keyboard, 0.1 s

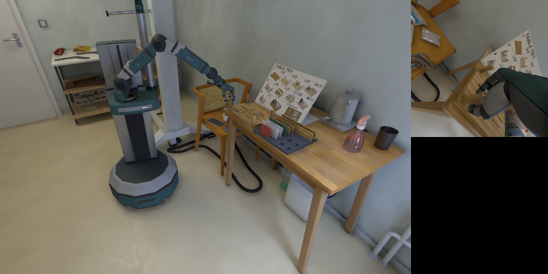R 157 660 1417, 14 95 -27, 90 -1 43, 17, tips 15 24 124, 15 69 126, 7 44 66. Base. Camera 1475, -1 56 83, 100 2 0

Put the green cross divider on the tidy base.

> r3 x6 thumb 0 3 0 index 0 -3 0 middle 0 0 2
